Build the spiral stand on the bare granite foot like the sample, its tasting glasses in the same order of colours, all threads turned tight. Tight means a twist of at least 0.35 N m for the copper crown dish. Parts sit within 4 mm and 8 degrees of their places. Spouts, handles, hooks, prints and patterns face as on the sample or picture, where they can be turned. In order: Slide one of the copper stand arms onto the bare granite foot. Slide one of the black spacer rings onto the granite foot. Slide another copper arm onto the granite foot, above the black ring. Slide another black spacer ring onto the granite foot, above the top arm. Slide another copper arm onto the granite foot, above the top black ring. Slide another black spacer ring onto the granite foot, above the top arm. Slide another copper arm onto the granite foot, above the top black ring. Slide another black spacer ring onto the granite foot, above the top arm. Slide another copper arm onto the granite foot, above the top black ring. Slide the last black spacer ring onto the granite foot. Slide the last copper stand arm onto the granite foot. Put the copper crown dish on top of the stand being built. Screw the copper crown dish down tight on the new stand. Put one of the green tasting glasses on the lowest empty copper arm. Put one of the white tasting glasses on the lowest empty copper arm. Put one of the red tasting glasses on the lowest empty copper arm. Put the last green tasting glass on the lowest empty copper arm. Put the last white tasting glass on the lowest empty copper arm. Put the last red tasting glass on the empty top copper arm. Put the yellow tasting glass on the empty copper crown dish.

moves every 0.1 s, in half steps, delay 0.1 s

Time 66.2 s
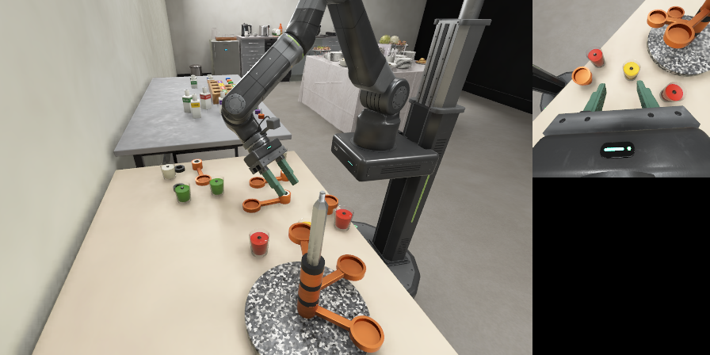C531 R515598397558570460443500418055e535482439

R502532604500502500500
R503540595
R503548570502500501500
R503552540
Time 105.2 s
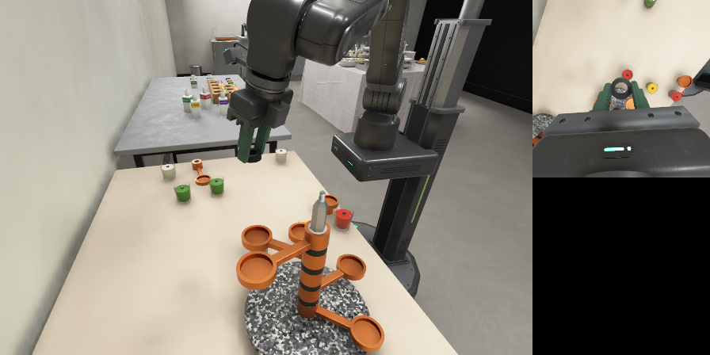C531 R494558362479597516561500579035e564476420

R560468416500470500500
R560470416498470499500
R563478414498470499500
R562486416500470500500
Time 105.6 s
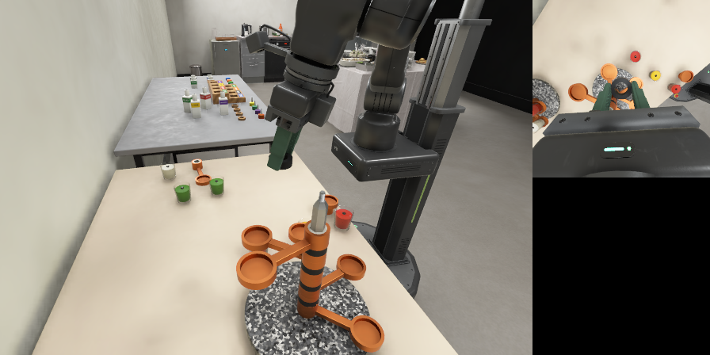C531 R507551344476596511541500591035e570479413

R554498427500474500500
R541506445500480500500
R523506471498488499500
R509500491
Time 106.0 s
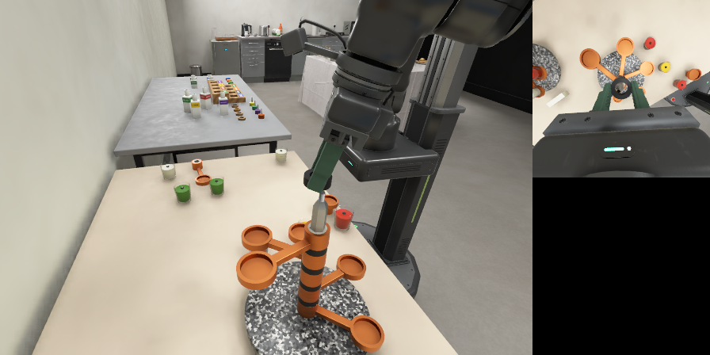C531 R518551327475596507523499597035e575485405

R501498503
hold
hold
hold
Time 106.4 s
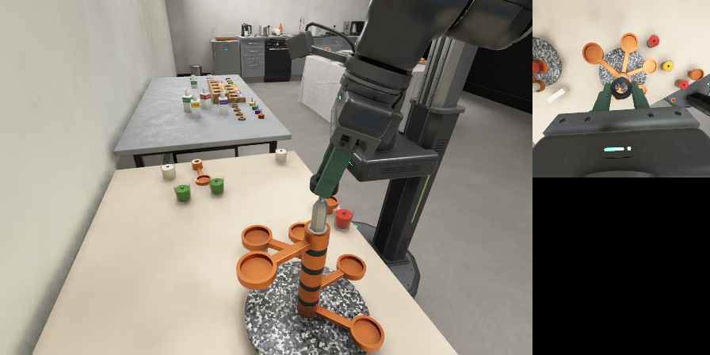C531 R519551326475597506521500598035e576485405

R500498504
R499498506
hold
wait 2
R504514502
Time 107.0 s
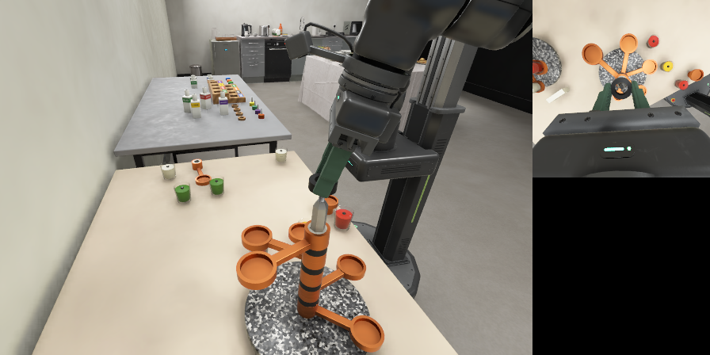C531 R519551327475597506521500598035e576485405

R504532502499500502500
R503542504
R501540503
R501546503
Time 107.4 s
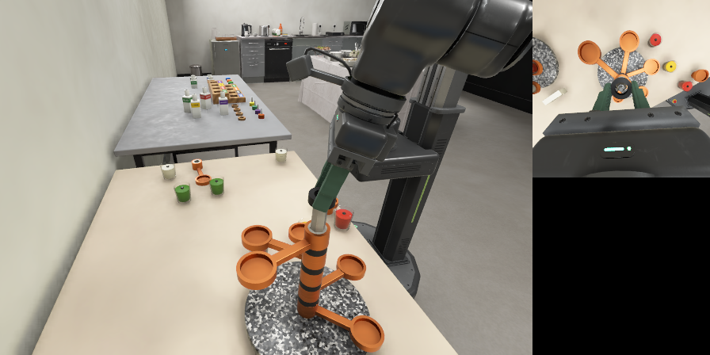C531 R519558327474596505521500598035e576485405

R501550503
R501542503
R501528503500500500515
R501512503
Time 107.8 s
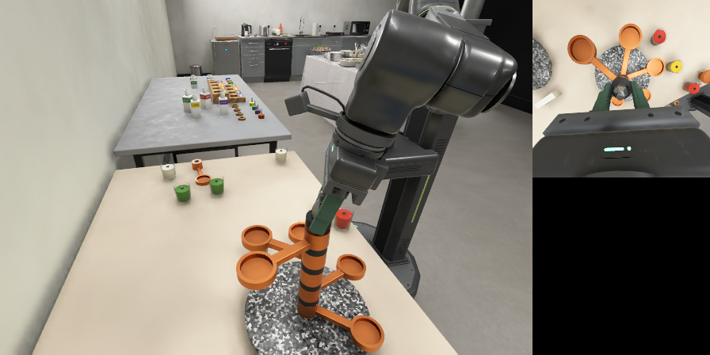C531 R519568327474596505521500598035e575487403

hold
hold
R502500501
hold
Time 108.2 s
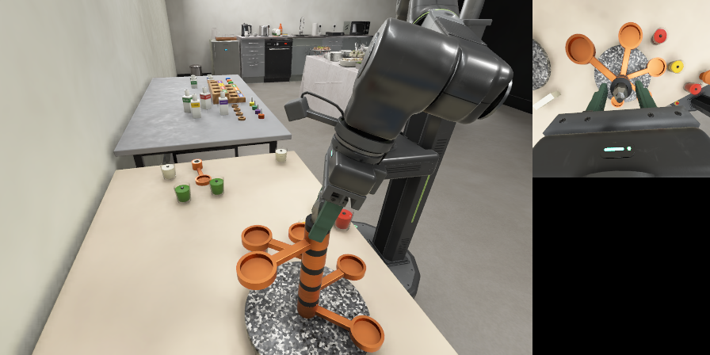C531 R519569327474596506521500598050e575488403

hold
hold
R501466503
R496438507
R468438526499500497500
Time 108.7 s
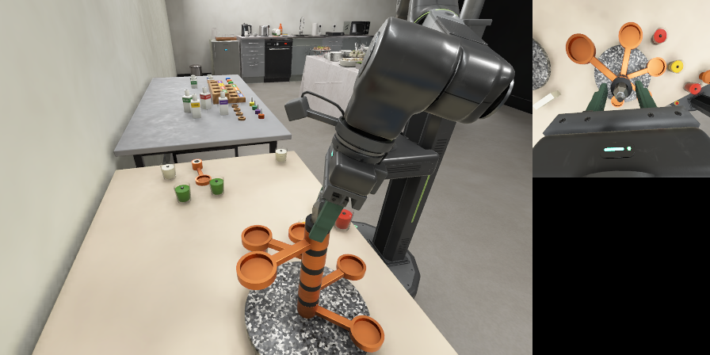C531 R519567326474596506521500598050e575487403

R437460545498500495503
R417482555498500492500
R414500560498500492500
R414506562499500493500
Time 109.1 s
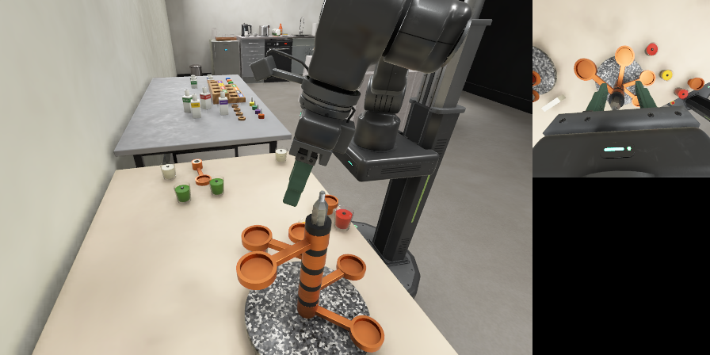C531 R507558334478597505521500598050e569484408

R416508566499500493500
R420510568498500495500
R422512571498498495500
R426514573
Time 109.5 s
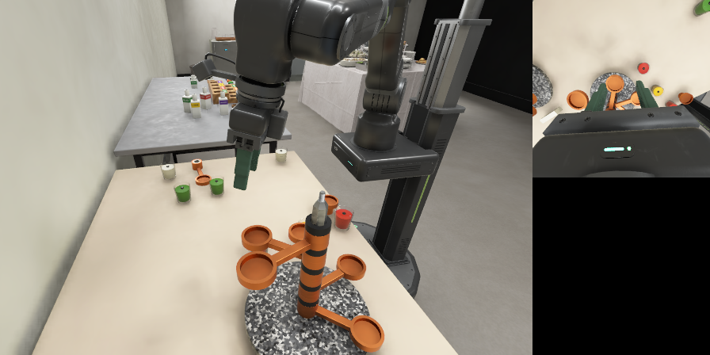C531 R489560348483599504521500598053e559484414

R426518576499500497500
R430518578500500496503
R431518581499500497500
R436522583499500497500
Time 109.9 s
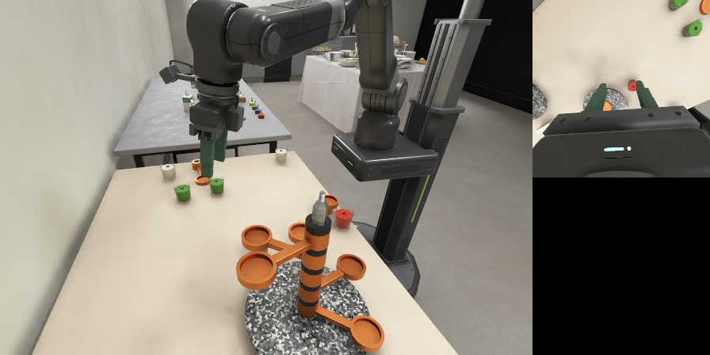C531 R473564364487599503520500598053e549484420

R439524585
R444526586
R447528587500500500500
R451530589
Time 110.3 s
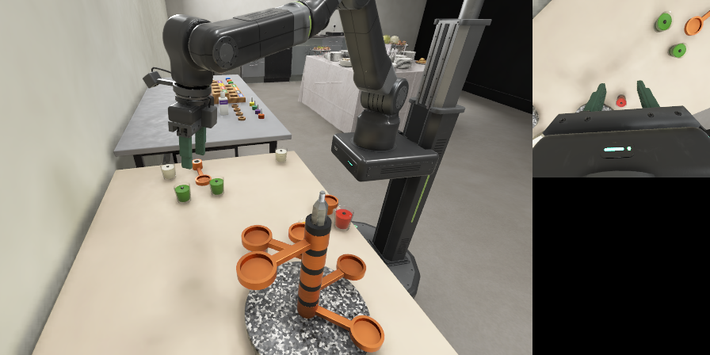C531 R459569381488599503520500598056e541485427

R453532590
R456534592
R460534594499498502500
R464536594501498503500
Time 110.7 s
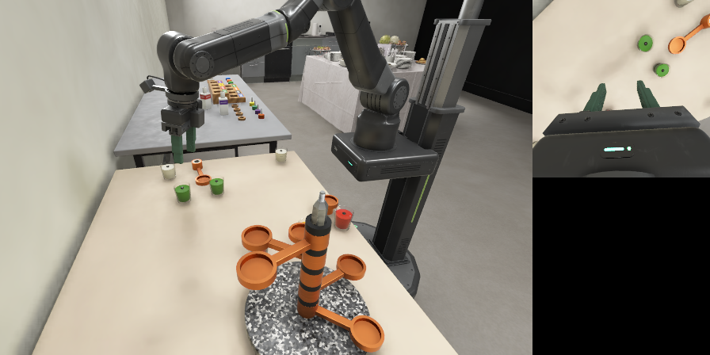C531 R448577400488599503520500598056e534485435

R467536594501500503503
R471540594500500504500
R475540596502500505500
R477540597502500505500
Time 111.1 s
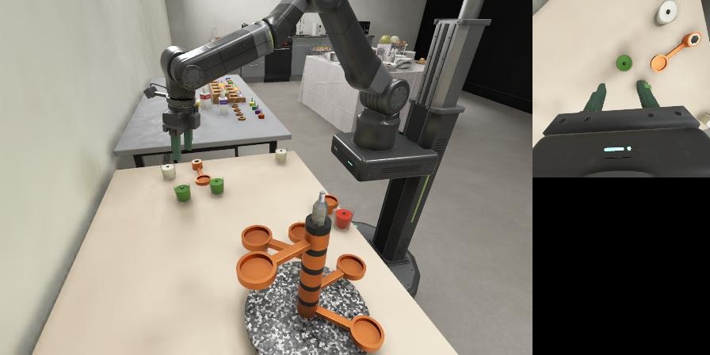C531 R441585421486599502520500598056e528486443

R479542596502500505500
R484544596502500505500
R487544595502498505500
R488544596501498507500
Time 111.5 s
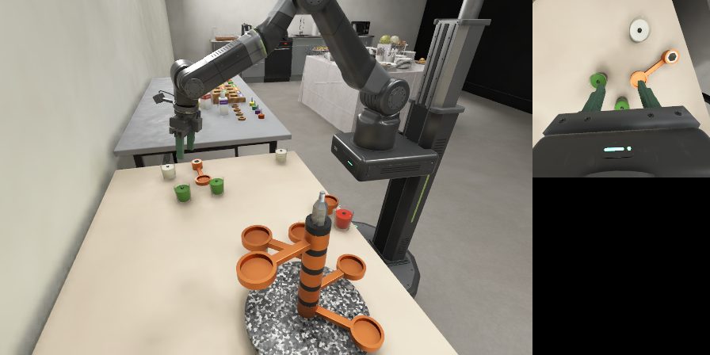C531 R436595441483598503520500598059e523487452

R490546597502500508500
R494546597502500508500
R496544594501500507500
R497538580502500505500
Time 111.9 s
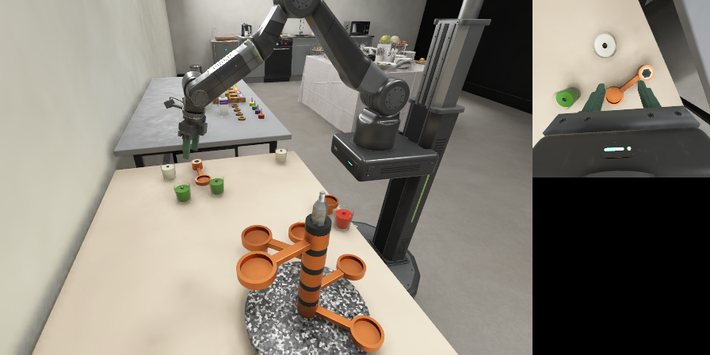C531 R433605462478597504519500598059e518489461

R500530562502500505500
R501518535
hold
hold
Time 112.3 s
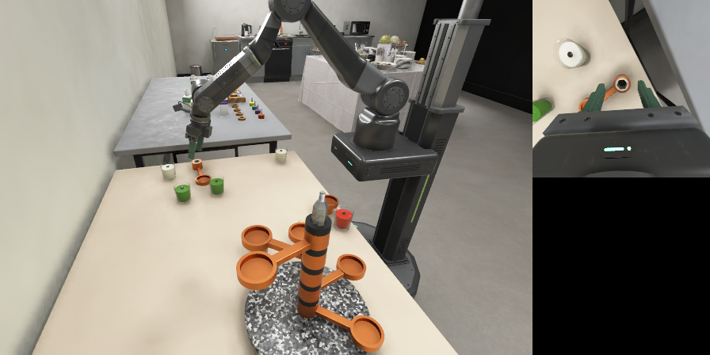C531 R433612475474597504519501598059e515492468

hold
hold
hold
R502496496
hold
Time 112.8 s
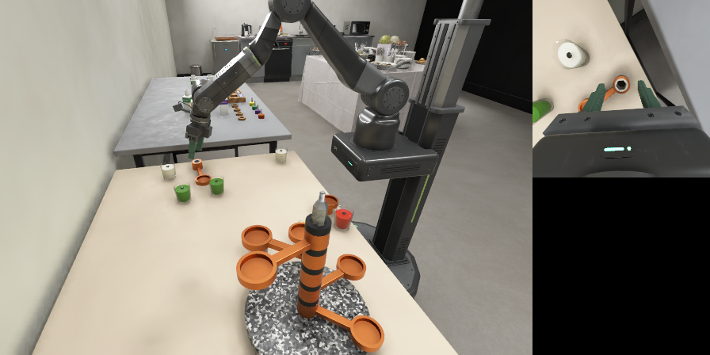C531 R433612475474597505519500598059e515492468

hold
hold
R502526501
R502550501
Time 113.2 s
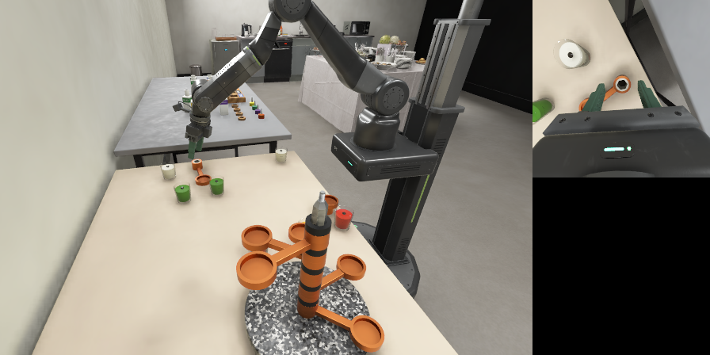C531 R433612475474597505519500598059e515492467

R502552501
R502536501
R503518499
R503504499
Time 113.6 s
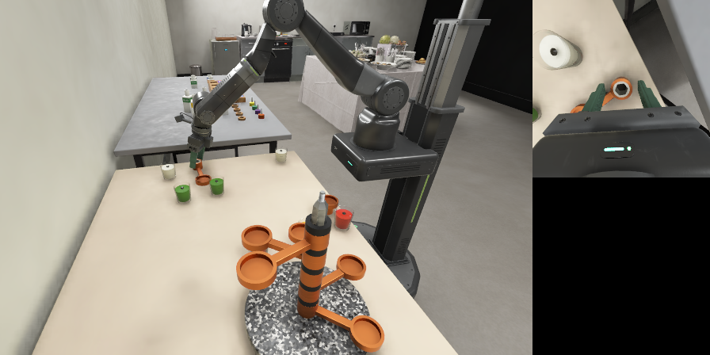C531 R433622475474597505519500598059e511497467

hold
R502498501500500500466
hold
hold
hold
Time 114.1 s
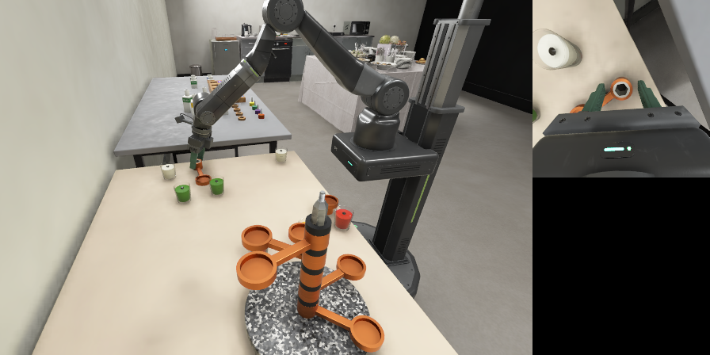C531 R433622475474597505519500598059e511498467

hold
hold
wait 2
R503466499
R503434499
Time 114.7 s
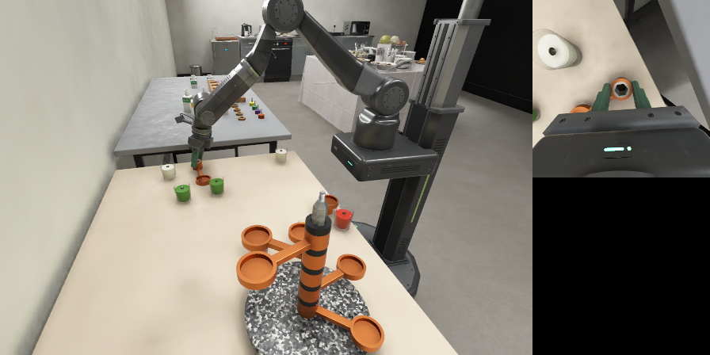C531 R433622475475597505519500598038e511498467

R505406491500502500500
R513400480500506500500
R525406459500506500500
R537420441500506500500
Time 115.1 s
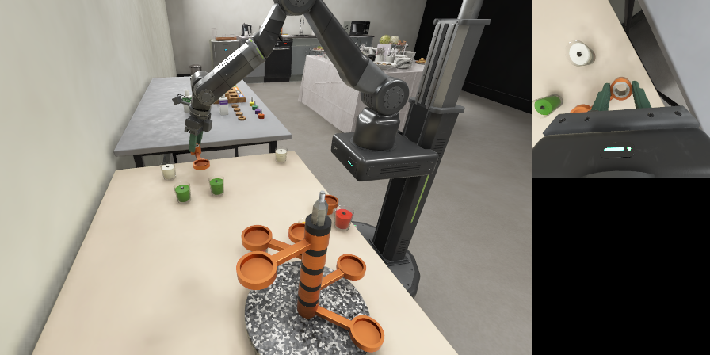C531 R435603472474596506521500598038e519487467

R543434426500508500500
R547444419500508500500
R552454414498506499500
R552460414498506499500
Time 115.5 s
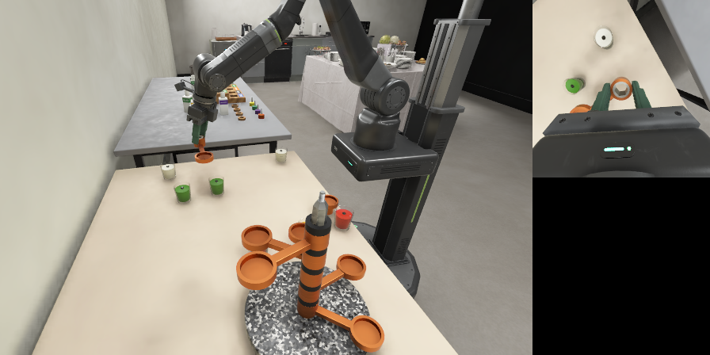C531 R444590456474596507526499597038e530477460

R553462413498506499500
R553462413500506500500
R553462413500506500500
R552460414498506499500
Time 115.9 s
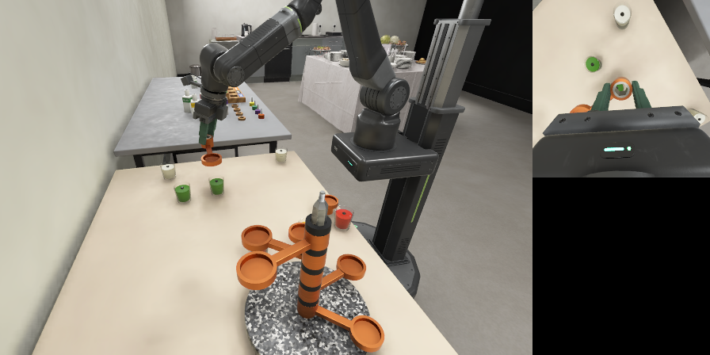C531 R455582437475596509531499595038e541472452

R552462414498506499500
R552462414498506499500
R553462413498508499500
R552460414500508500500
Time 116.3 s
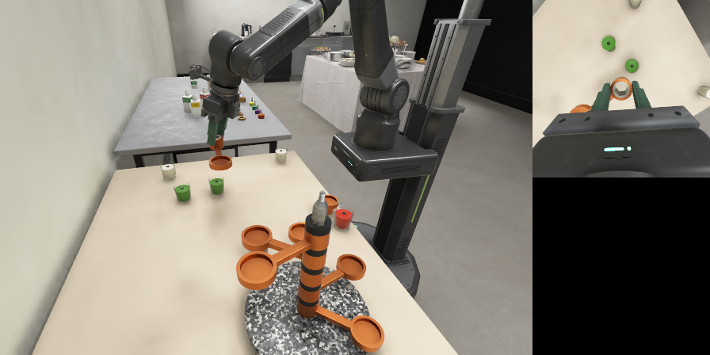C531 R466574418476597510535499594038e550468446

R553460415500506500500
R553462415498506499500
R552462414498506499500
R552462414498506499500
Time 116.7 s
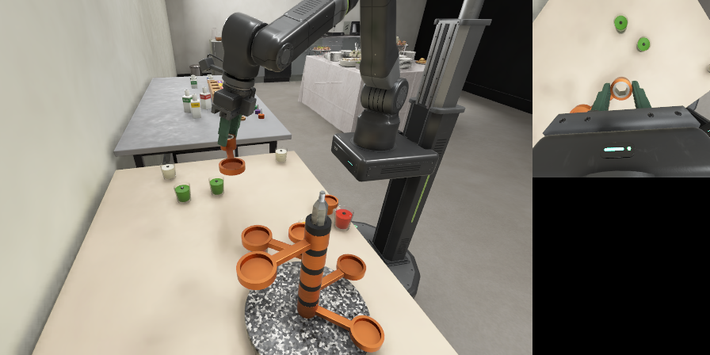C531 R477566399476596511540499592038e558467440

R552462414498506499500
R553462415498506499500
R553462415500506500500
R552462414499506502500
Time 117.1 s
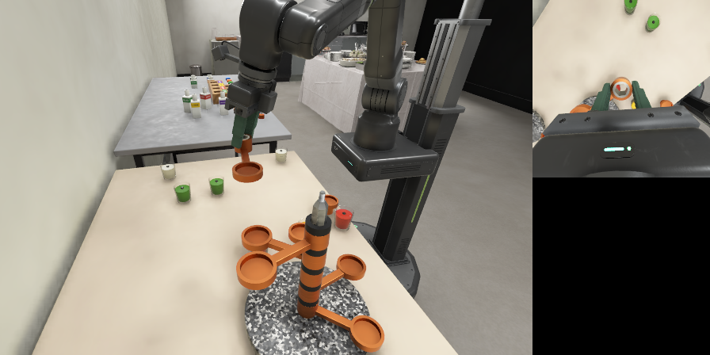C531 R488558380477597512544499590038e563468433

R552460414497506501500
R553460415498506499500
R553462415498506499500
R552464414498506499500
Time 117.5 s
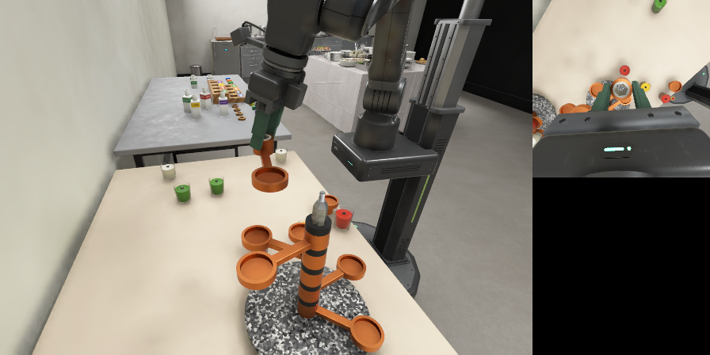C531 R499550361477597513548499588038e568471425

R552466414500506500500
R553472413500506500500
R554486411497506501500
R553500415497504501500
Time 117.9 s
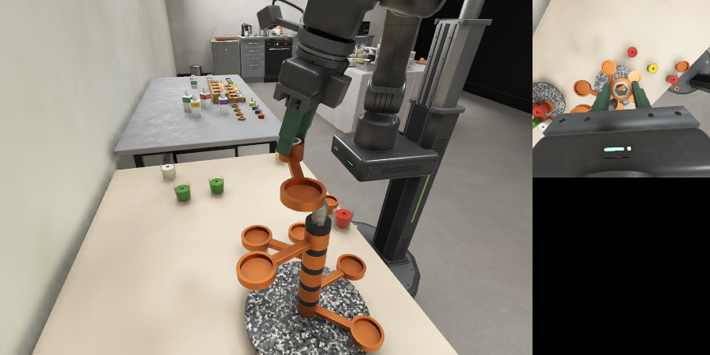C531 R510544341478597514552499585038e571479413

R547512427
R535518444500502500500
R518512471
hold
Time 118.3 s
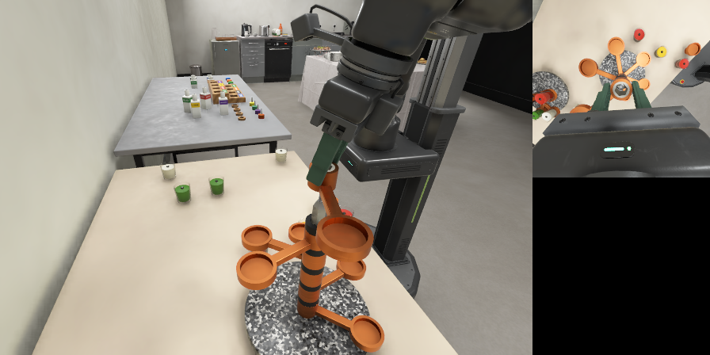C531 R519547327478596515554499584038e574490401

R500496504
hold
hold
hold
hold
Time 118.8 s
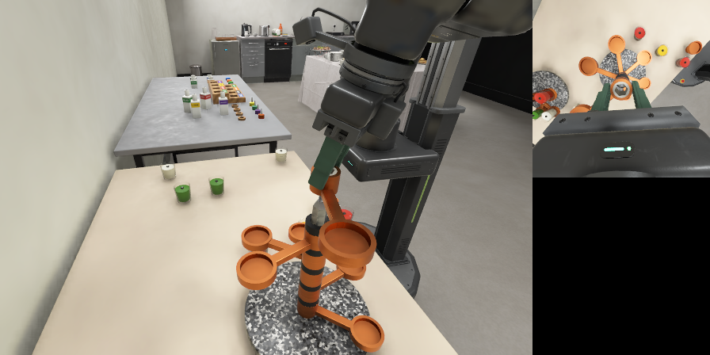C531 R519548326478596515554499584038e574491400

R502498505
hold
R503496504497500501500
hold
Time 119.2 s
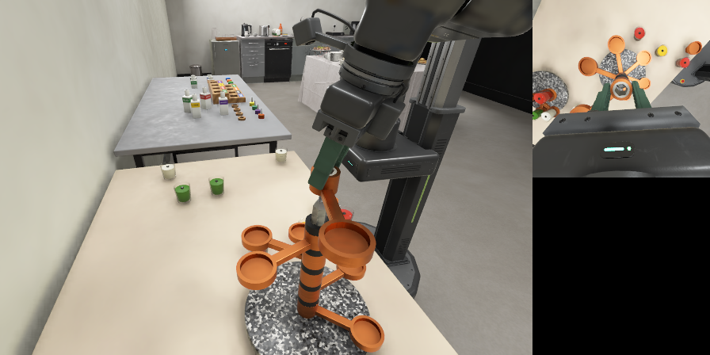C531 R519548327478596515554499584038e574491400

R501496503
R501508503
R501528503
R502542501
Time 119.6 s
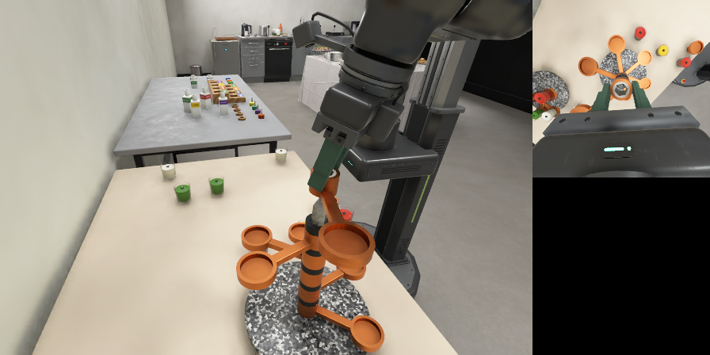C531 R519549327478597514554500584038e574490401

R502548501
R501546503
R501538503
R501524503498500499512
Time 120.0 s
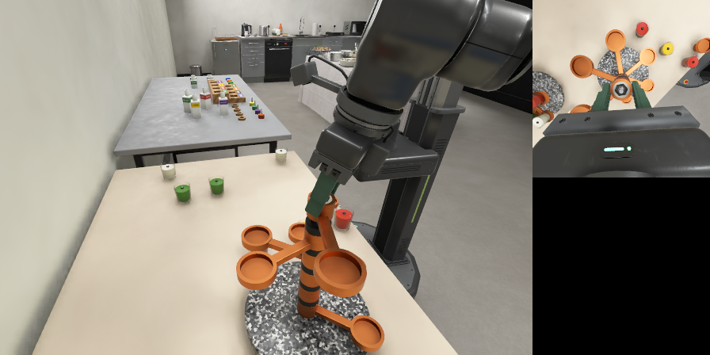C531 R519560327478597514554500584038e574491400

R503510504
R504500502500500500500
R502498501
hold
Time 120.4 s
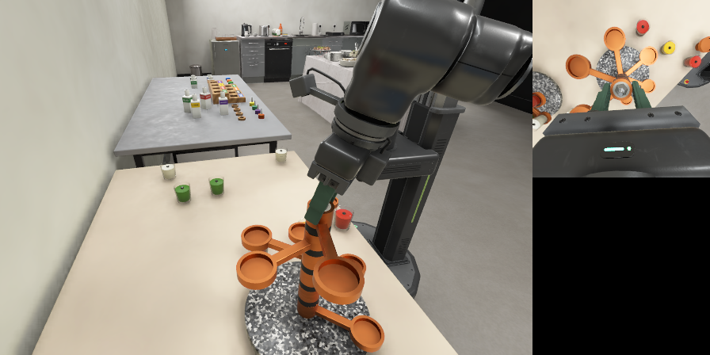C531 R519562327478597514554500584044e574492400

hold
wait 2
R503466504
R505434507498500499503
R519416520495500493500
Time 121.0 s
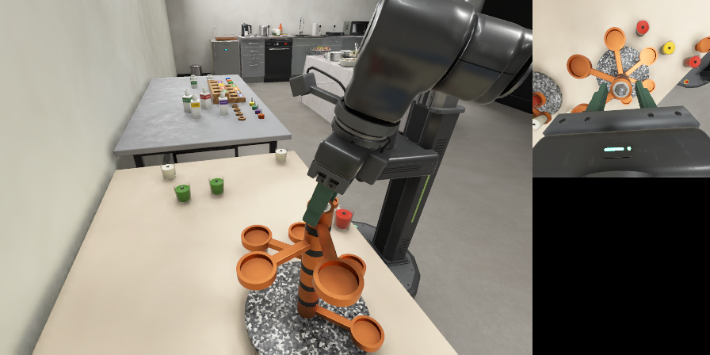C531 R519560327478597514554500584050e574491400

R537424536492500486508
R557452559492498486500
R571488573492498486505
R574516577492500489500
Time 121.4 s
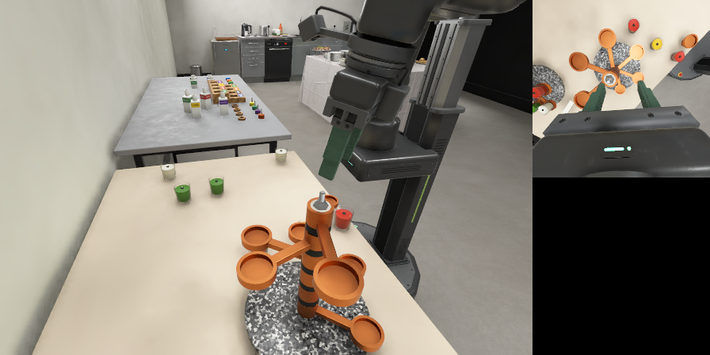C531 R526546334486599509554500584058e577479410

R569530579494500490503
R561540579496500491500
R552548581496500491503
R542556582495500493500
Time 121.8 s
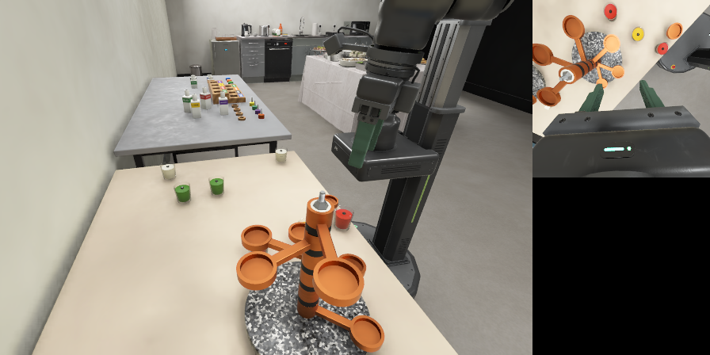C531 R541552350493600504553500585066e584465427

R532562584497500494500
R524566581498498495500
R518570580
R511572579499500497500
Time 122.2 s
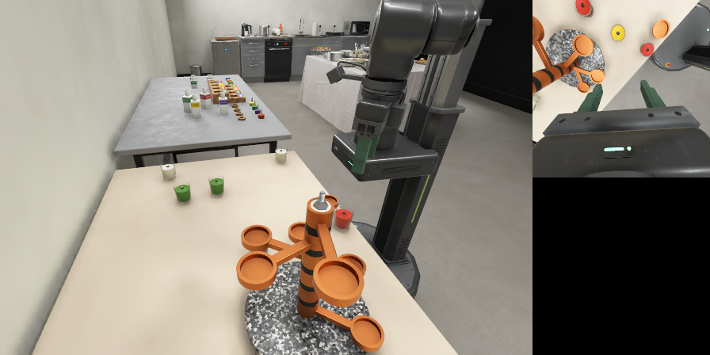C531 R548565368498600501553500585069e587459437

R505574578499500497503
R500576575499500497500
R496578573
R495580572
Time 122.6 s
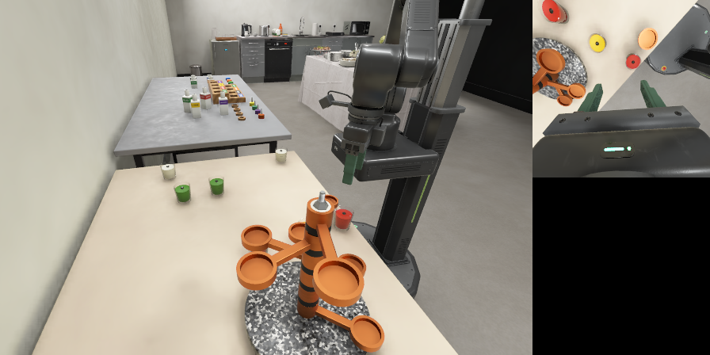C531 R549582384500600500553500585069e586458440

R490580572
R488580571
R489578569
R491568561
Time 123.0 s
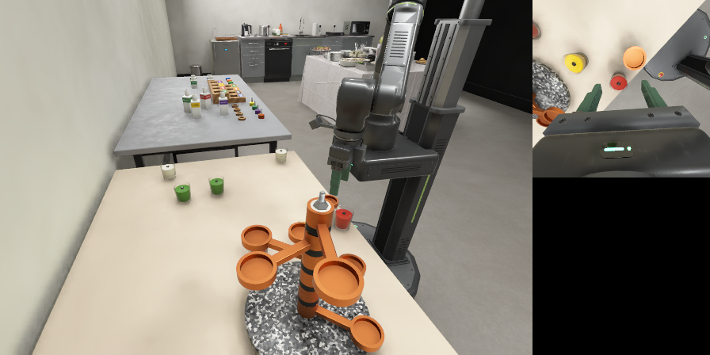C531 R547599399500600501553500585072e580462435

R492552548
R495528527
hold
R501498503
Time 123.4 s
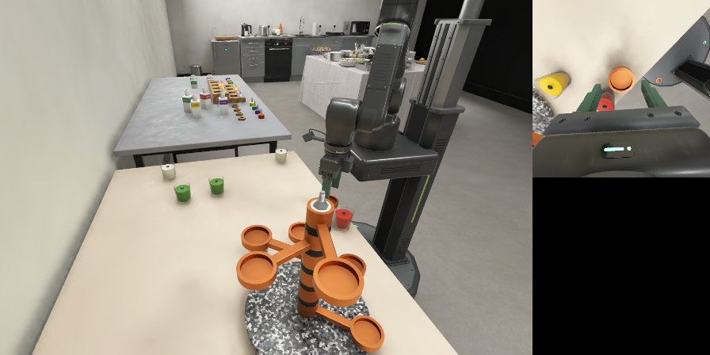C531 R546611409500600501553499585072e574466429

hold
R502502501
R500524500
R499544502
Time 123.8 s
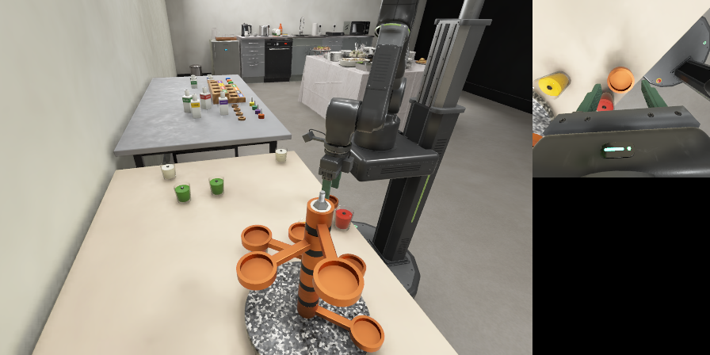C531 R546611409500600501553500585072e574466429

R499548502
R501536503
R501518503
R501504503497500501500
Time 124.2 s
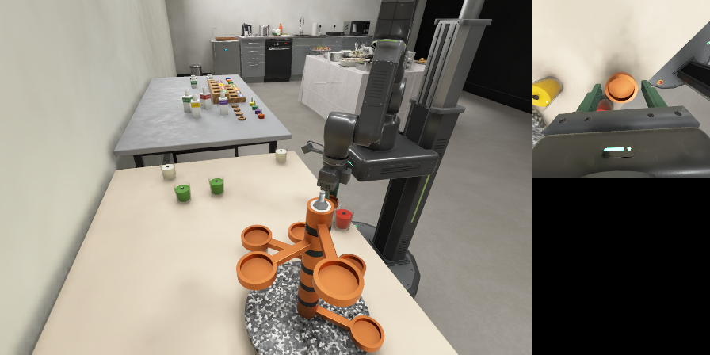C531 R546620409500600501553499585072e570473421

hold
R502498501500500500469
R500500500
hold
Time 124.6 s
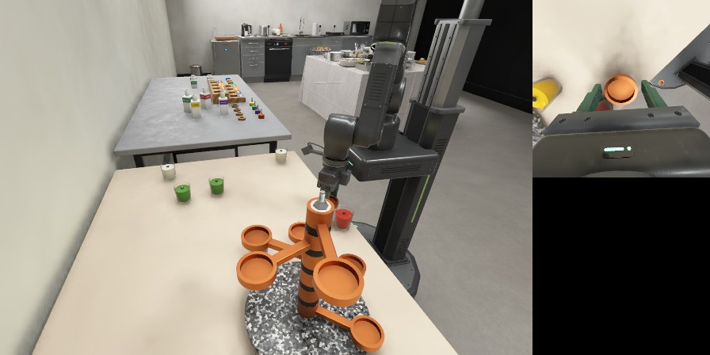C531 R546621409500600500553500585072e570473420

hold
R501498503
hold
hold
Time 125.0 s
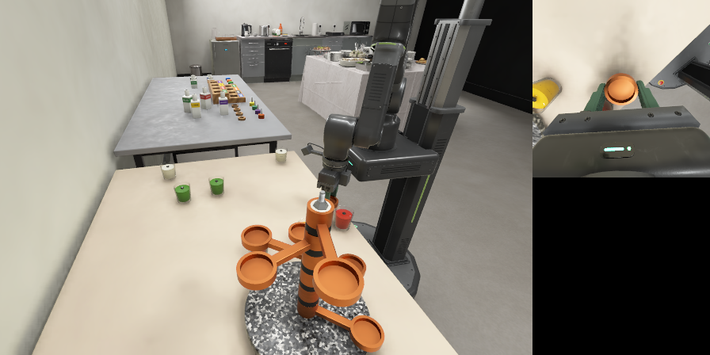C531 R546621409500600500553500585055e570473420

hold
R501466503
R500432500500498500500
R496408486500488500500
R491404470500478500500
